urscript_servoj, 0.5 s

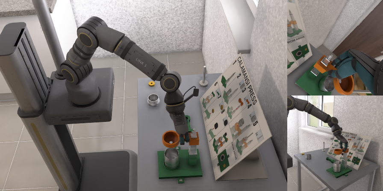R joints 36 26 5 91 -37 44 83, 471 -321 997, 14 8 -99, 1 -100 -8, 11, tips 12 25 105, 18 48 106, 2 48 105. Torso joints 559. Base. Camera 383 -985 1896, -4 70 -71, 100 -1 -8
servoj([0.6232, 0.4535, 0.0825, 1.5919, -0.6478, 0.7727, 1.4543])
rq_move(222)
set_thumb([0.012, 0.025, 0.105])
set_index([0.018, 0.048, 0.106])
set_middle([0.002, 0.048, 0.105])
set_torso([0.559])
set_base([0.000, 0.000, 0.0000])

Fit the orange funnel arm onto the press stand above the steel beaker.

servoj([0.6147, 0.5416, 0.0702, 1.6479, -0.7525, 0.6587, 1.5891])
rq_move(255)
set_thumb([0.012, 0.047, 0.098])
set_index([0.017, 0.038, 0.102])
set_middle([0.004, 0.038, 0.100])
set_base([0.000, 0.000, 0.0003])
